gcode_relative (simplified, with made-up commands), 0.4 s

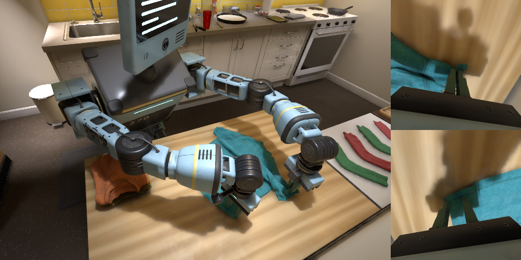R 632 47 23, 0 1 -100, -100 -5 0, 30. L 699 267 35, 0 0 -100, 97 -25 0, 4. Base. Camera 782 -251 648, -58 45 -68, 58 81 4

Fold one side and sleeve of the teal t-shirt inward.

T1 G91 G1 X-1.0 Y-0.3 Z-8.2
T2 G91 G1 X0.0 Y0.0 Z0.0 A0.0 B0.0 C0.0 S0.0
